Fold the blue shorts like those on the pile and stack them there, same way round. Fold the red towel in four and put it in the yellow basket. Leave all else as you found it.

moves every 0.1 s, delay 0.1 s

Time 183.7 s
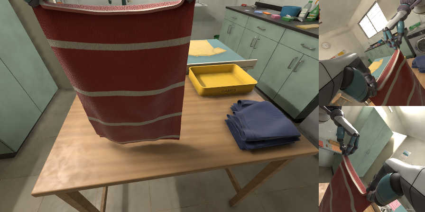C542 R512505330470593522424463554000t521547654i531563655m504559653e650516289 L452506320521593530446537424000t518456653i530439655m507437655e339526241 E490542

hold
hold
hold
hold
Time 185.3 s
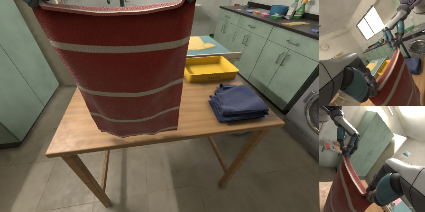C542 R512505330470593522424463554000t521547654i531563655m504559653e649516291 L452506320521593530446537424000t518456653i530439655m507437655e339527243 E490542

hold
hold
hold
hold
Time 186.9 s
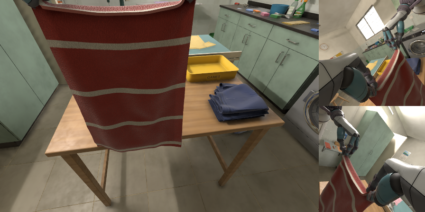C542 R512505330470593521424463554000t521547654i531563655m504559653e650516289 L452507320521593530446537424000t518456653i530439655m507437655e339526240 E490542

hold
hold
hold
hold
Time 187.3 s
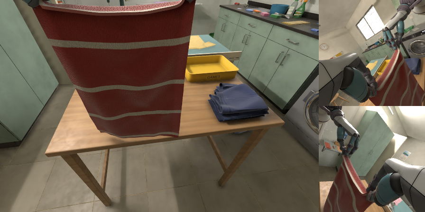C542 R512505330470593521424463554000t521547654i531563655m504559653e650516289 L452507320521593530446537424000t518456653i530439655m507437655e339526240 E490542

hold
hold
hold
hold
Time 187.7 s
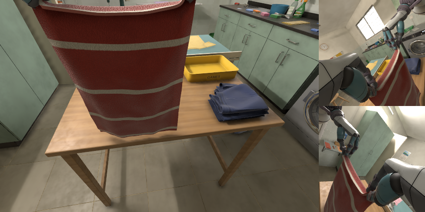C542 R512505330470593521424463554000t521547654i531563655m504559653e650516289 L452507320521593530446537424000t518456653i530439655m507437655e339526240 E490542

hold
hold
hold
hold
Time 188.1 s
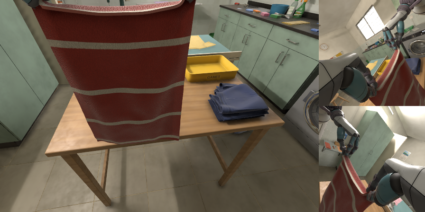C542 R512505330470593521424463554000t521547654i531563655m504559653e650516289 L452507320521593530446537424000t518456653i530439655m507437655e339526240 E490542

hold
hold
hold
hold
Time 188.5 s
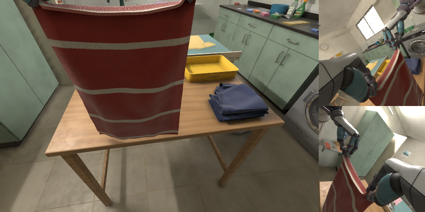C542 R512505330470593521424463554000t521547654i531563655m504559653e650516289 L452507320521593530446537424000t518456653i530439655m507437655e339526240 E490542

hold
hold
hold
hold
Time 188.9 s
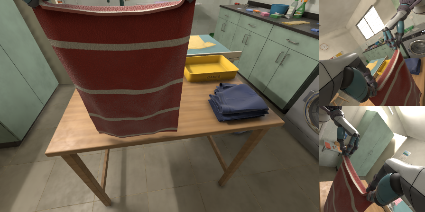C542 R512505330470593521424463554000t521547654i531563655m504559653e650516289 L452507320521593530446537424000t518456653i530439655m507437655e339526240 E490542

hold
hold
hold
hold
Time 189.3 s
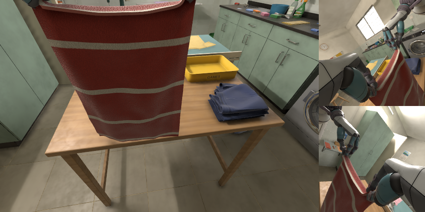C542 R512505330470593521424463554000t521547654i531563655m504559653e650516289 L452507320521593530446537424000t518456653i530439655m507437655e339526240 E490542

hold
hold
hold
hold
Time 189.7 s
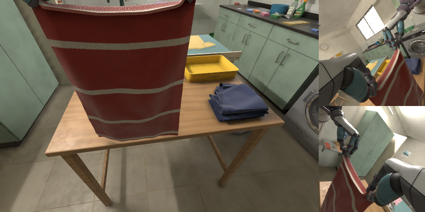C542 R512505330470593521424463554000t521547654i531563655m504559653e650516289 L452507320521593530446537424000t518456653i530439655m507437655e339526240 E490542

R500500496 L500500496
R499500491 L499500491
R498500484500500499500 L498500483
R497501480499499499500 L498501478499499501500
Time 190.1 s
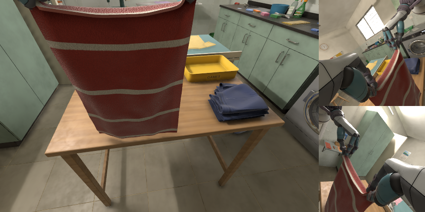C542 R511506326471593521424464554000t521547654i531563655m504559653e650515288 L452507316521593530446537424000t518456653i530439655m507437655e338527238 E490542

R497502478499499499500 L498502477
R498504480 L498504479498500501500
R499506486499500498500 L499506485498500501500
R500508492498499498500 L500508491498500502500
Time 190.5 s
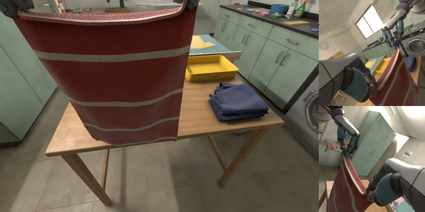C542 R510507318472594520423466554000t521547654i531563655m504559653e650515288 L451508308520594528446535423000t518456653i530439655m507437655e337527233 E490542

R500514495498499498500e501501498 L501514496498500502500
R500521497498500498500e503503497 L501521498497500502500
R500526498498500497500e503505498 L501526498497500502500
R500528498498500497500 L500528498497500502500
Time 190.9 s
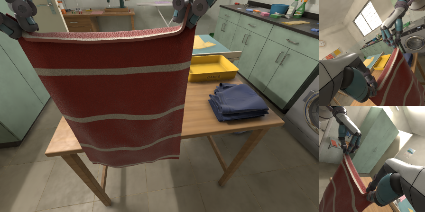C542 R511516317475595517422470554000t521547654i531563655m504559653e651516287 L452517306517595525446530422000t518456653i530439655m507437655e336529231 E490542

R500527499498500498500 L500527500
R499526501498500498500 L500525502498500501500e497506493
R499525504 L500525504498500501500e498506493
R499525508499500499500 L499525507498500501500
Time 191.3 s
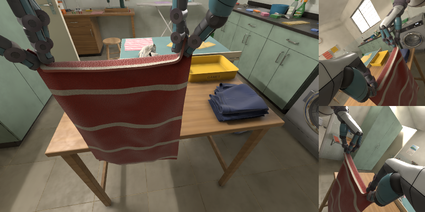C542 R510528317478596515421473555000t521547654i531563655m504559653e652520287 L451528306515596522445527421000t518456653i530439654m507437655e335532228 E490542

R498523510499500498500 L498523510
R498521512 L498520512499500501500
R498515513500500499500 L498515513499500501500
R498510514499500499500e497500504 L498510514499500501500
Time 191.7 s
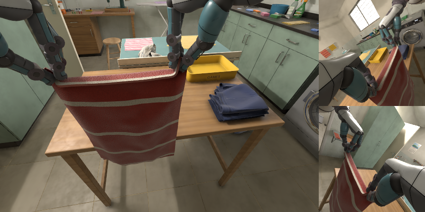C542 R510536322480597514420476555000t521547654i531563655m504559653e652524289 L451537311514597520445524420000t518456653i530439654m507437655e335535229 E490542

R497507517 L497507517
R496505520500500499500 L496505520499500501500
R496505522 L496504523
R496504525500500499500 L496503525
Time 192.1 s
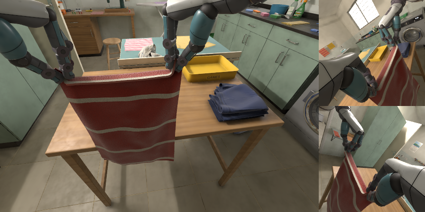C542 R508539330481597513420477555000t521547654i531563655m504559653e649524293 L449540320513597518444522420000t518456653i530439654m507437655e337537234 E490542

R496504526500500499500 L496504525e505501513
R496503526 L496503526500500501500e504499513
R496503525500500499500 L495503526e505501514
R496504525 L495504525499499501500
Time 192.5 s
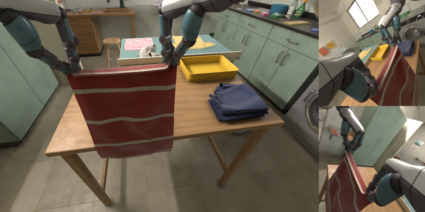C542 R506540340482598512420478555000t521547654i531563655m504559653e646525296 L447541330512598518444522420000t518456653i530439654m507437655e338537239 E490542

R496506524499501499500e492499509 L495505524
R496506523 L496505523
R496506522 L496507522
R496507522 L496507522500500501500
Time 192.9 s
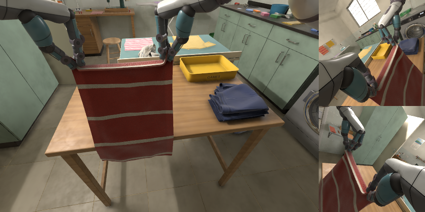C542 R504543352483598511420480556000t521547654i531563655m504559653e641526302 L445544341512598516444520419000t518456653i530439654m507437655e341539246 E490542

R496508522500500499500 L496507522
R497509522 L496508522
R497509522 L496509522500500500500
R496509521e493501507 L496508521499500501500
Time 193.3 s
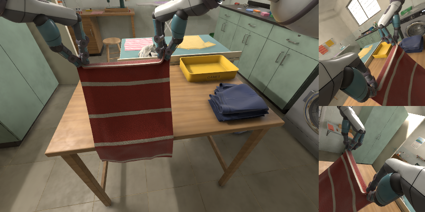C542 R503546360484598511419481556000t521547654i531563655m504559653e638527305 L444547350511598516444519419000t518456653i530439654m507437655e342541250 E490542

R496509521500500499500 L496508521e504501509
R497508522 L497509521
R497509522 L496509522
R496509522500500499500 L496509522
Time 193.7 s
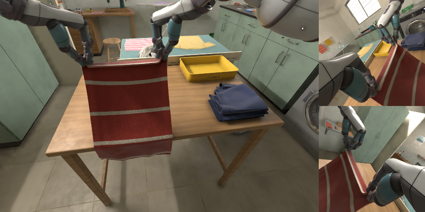C542 R501551370485598510419482556000t521547654i531563655m504559653e635528309 L442552359510598515444518419000t518456653i530439654m507437655e345542255 E490542

R496509522 L496508522500500501500
R496509522 L496509522
R497509521 L496509522
R497510521 L496510521e506502510
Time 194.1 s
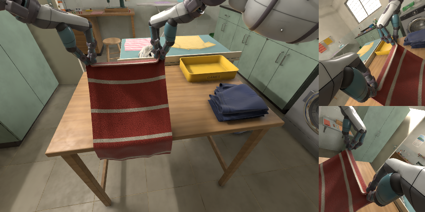C542 R499555380486599510419483556000t521547654i531563655m504559653e629531313 L440556370510599514443517419000t518456653i530439654m507437655e349545262 E490542

R497511521e491502507 L496510521e506501510
R497510521 L496510521e507503511
R497509522 L496509521e507504510
R497510522 L496509521e507504510
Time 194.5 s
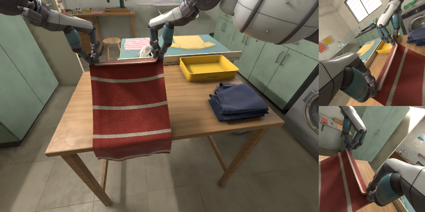C542 R498559388486599510419483556000t521547654i531563655m504559653e626531316 L439560378510599514443517419000t518456653i530439654m507437655e351546265 E490542

R496508522 L496509522e507503510
R496508521 L496508522
R496505522 L496505522
R497504522 L496504522
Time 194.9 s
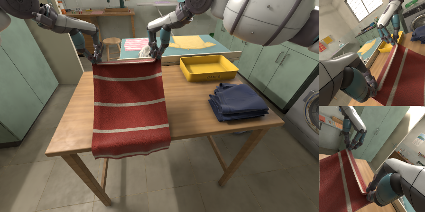C542 R496562398486599510419483556000t521547654i531563655m504559653e621533319 L437563388510599514443517419000t518456653i530439654m507437655e354547270 E490542

R497503522 L496503522
R497503523 L496502522
R497503523 L495502523
R496503523e487499507 L495502523
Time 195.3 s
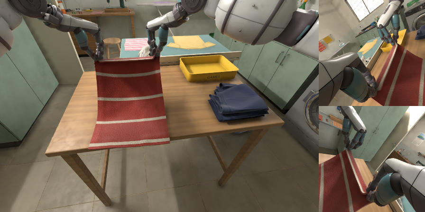C542 R494564409486599510419483556000t521547654i531563655m504559653e613536324 L435565399510599514443517419000t518456653i530439654m507437655e360549277 E490542

R496502523 L496502523e511497513
R497502523 L496502523
R497501523 L496501523
R496503523 L496502523
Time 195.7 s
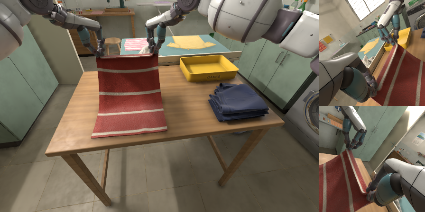C542 R492565419486598510419483556000t521547654i531563655m504559653e606536328 L433566409510599514443517419000t518456653i530439654m507437655e365548283 E490542

R496502523 L495501524
R497501523 L495501523
R496499522 L496500521
R497499519 L497500518
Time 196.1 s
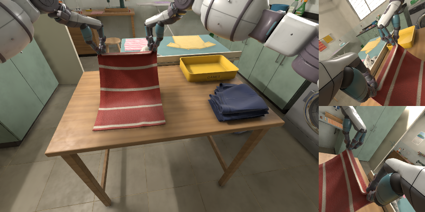C542 R490565428486599509419483556000t521547654i531563655m504559653e600537330 L432566417510599514443517419000t518456653i530439654m507437655e370548288 E490542

R498500513 L498500514e509495508
R499500509 L498499509
hold
hold
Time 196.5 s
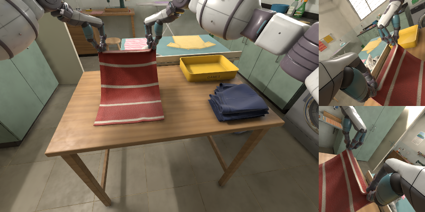C542 R489565434485598510419483556000t521547654i531563655m504559653e594537333 L431566423510598514443517419000t518456653i530439654m507437655e375546292 E490542

hold
R500500500
hold
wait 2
R501501497e503497499 L500501498
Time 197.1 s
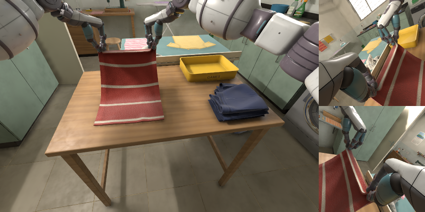C542 R489565434486598510419482556000t521547654i531563655m504559653e594537333 L431566423510598515444518419000t518456653i530439654m507437655e375546292 E490542

R501501494e507497497 L500502495
R501502489501501501500e511500497 L500503489500500499500
R502504485e518502493 L501504485501500499500
R502505481501500501500 L501504482501500499500
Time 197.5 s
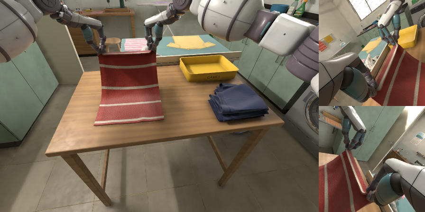C542 R490566430485598511420481557000t521547654i531563655m504559653e597537332 L431568420510598515444518419000t518456653i530439654m507437655e373547290 E490542

R502505479501500501500 L501506480501501499500
R502505478 L501506480501501499500
R502506478500501502500 L501507479501500498500
R502507478501501502500 L501507479501500498500e484505482
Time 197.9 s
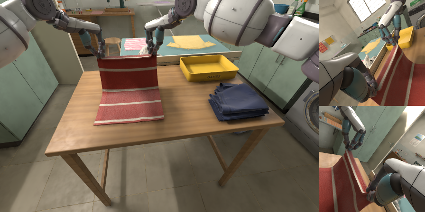C542 R490568421484598513420479557000t521547654i531563655m504559653e605538328 L432569411512598517444521420000t518456653i530439654m507437655e366551284 E490542

R502508478 L501507480501501499500
R502507478500500501500 L501506480501501499500
R502508479500500502500e516502491 L501508480501501499500
R503507479501500502500 L502508480501501498500
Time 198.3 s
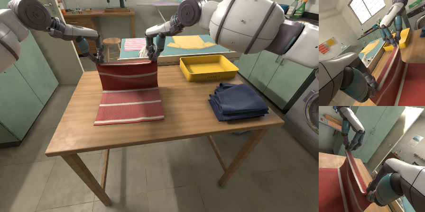C542 R491572412481597514421477557000t521547654i531563655m504559653e613540324 L432573403513597519444523421000t518456653i530439654m507437655e360553276 E490542

R502506479501500502500 L501507479502500498500
R502508478501500502500 L501507479502500498500
R502508478501500502500 L501508480502501499500
R502508479501501502500 L501508480501501499500
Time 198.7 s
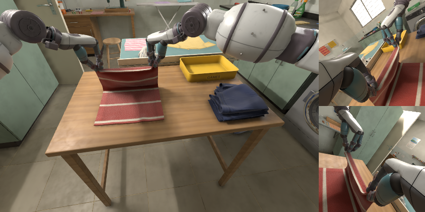C542 R492575403478596516422473557000t521547654i531563655m504559653e620542320 L433576394516596522444527422000t518456653i530439654m507437655e354557268 E490542

R502508479501501502500e513502491 L501509480501501498500
R502508479501500502500e514501490 L501508480502501498500
R503508479501500502500 L501509480502500498500
R502508479501500502500 L502508480502500498500e490500482
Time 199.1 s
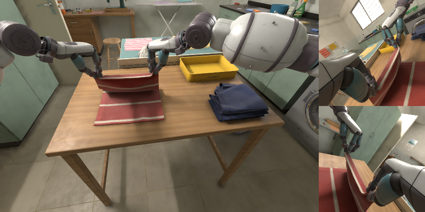C542 R493578394476595519424469557000t521547654i531563655m504559653e627543316 L433580385518595525443531423000t518456653i530439655m507437655e349560260 E490542

R503510480501500502500 L502510481501501498500
R502511481502500502500 L502510482501501498500
R502511482502500502500 L501511482502501498500
R502512481501500502500 L501512482502500498500
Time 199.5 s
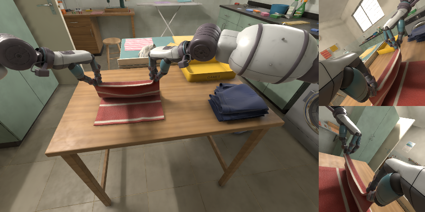C542 R494582385473594521425465556000t521547654i531563655m504559653e632546311 L434584377521594527444534425000t518456653i530439655m507437655e345561252 E490542

R502513481501500502500 L501514482502500498500
R503514482501500503500 L502515483502501498500
R503515483502500503500e511507489 L502515483502501498500
R503516484502500502500e509509490 L502516484502500498500
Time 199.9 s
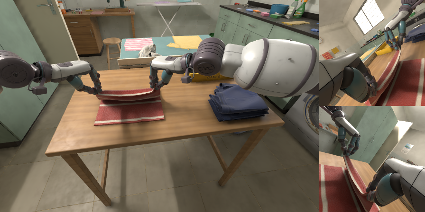C542 R495588377469592523427461556000t521547654i531563655m504559653e637551307 L435590370523592531445539426000t518456653i530439655m507437655e342563244 E490542

R502516483501500502500e508512490 L502516484502500498500
R502518484501500502500e508513490 L501517485502500498500
R503517485502500503500e508513489 L501517485502500498500
R502517485502500503500 L502518485503501498500
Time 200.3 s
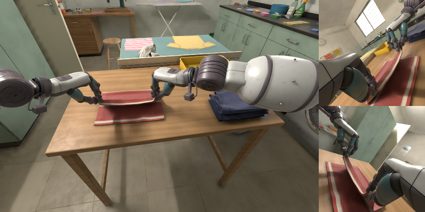C542 R496595370467591526428458555000t521547654i531563655m504559653e641555302 L436597363526591534446542427000t518456653i530439655m507437655e340565236 E490542

R503518486502500503500 L502518486503501498500
R503520487502500503500 L502519487502500498500
R503520489502500502500 L501519490502500498500
R501518492502500502500 L502519493502500498500
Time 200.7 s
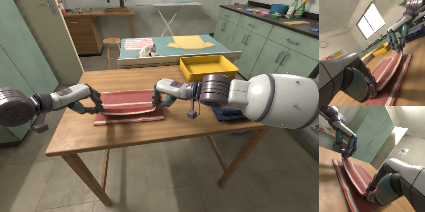C542 R497603364463588529430453554000t521547654i531563655m504559653e644562297 L437605357528588537447547429000t518456653i530439655m507437655e338567229 E490542

R501517496501500502500 L501517495502500498500
R501513498 L500513497
R500508499501500501500 L500508499501500500500
R500505499 L500504500
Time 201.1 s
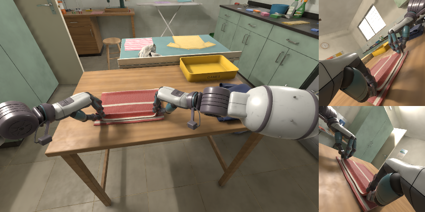C542 R497609363461587530431450553000t521547654i531563655m504559653e645568294 L437611355530587539448550431000t518456653i530439655m507437655e338570226 E490542

R500502500
hold
hold
R501500498 L501500498
R501500496 L501500496
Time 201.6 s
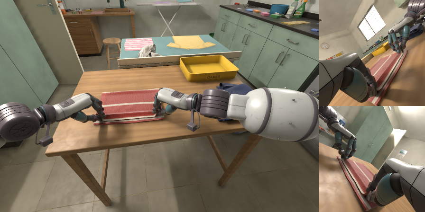C542 R497610362460587531431450553000t521547654i531563655m504559653e645569293 L437612355530587540448550431000t518456653i530439655m507437655e338570225 E490542

R501500495 L501500495
R501500496i497474488m503490495 L500500496t507462483e498495497
R500499498t503527489i498485493m502497497 L500499498t506473489i498514493m500505495
R500498499t501504496i499505499m502513500 L500497499t504494497i499492501m499490499
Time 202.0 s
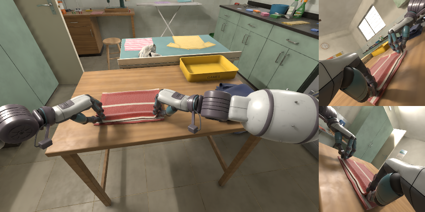C542 R498610361460587531431450553000t521547654i531563655m504559654e646570293 L438612353530587540448550431000t518456653i530439655m507437655e338570225 E490542

R500497500t500488499i499518501m501521501 L500498499t503510500i500481501m499482500
R500496500t501484500i499520500m501520501 L500497500t504514500i502480500m500484499
R500497499t502482501i499519499m501516501 L500497500t502516501i501481499m500486500
R501498499t500492501i500507499m501507500 L499497499t500507501i500492499m500494500
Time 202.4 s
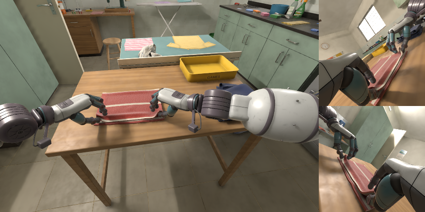C542 R498609361460587531431450553023t521536653i530580655m505579654e646569293 L438610353530587540448550431024t521464653i530420655m506420654e337569224 E490542

R502498498t500499500 L498498498t500501500i500499499m500498500
R504498497i500498500m500499500 L497498496i500502500m500501500
R507498495 L495498493t500499500
R510498492i500499500 L493498490
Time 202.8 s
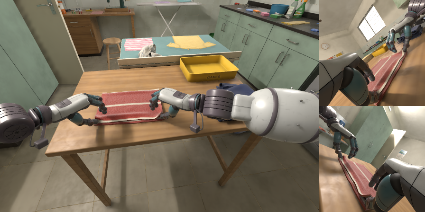C542 R499608360460586531431450553031t521532653i530584654m506584654e647568292 L437610352530587540448550431031t522468653i530416654m506416654e337568223 E490542

R513497490 L490497487
R514495489e512488488 L489495486
R513491490 L489492486
R512487490 L491488487
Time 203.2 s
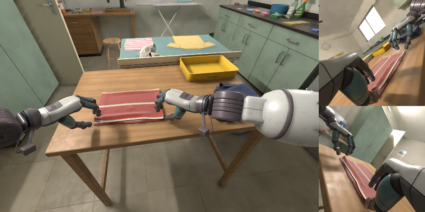C542 R505606355460586531431450552030t521533653i530583654m506583654e652565287 L432607346530587540448550431031t522468653i530416654m506416654e335563217 E490542

R510482492 L492482490
R508477494 L494477492
R505474497 L496474495
R502475498 L498475498
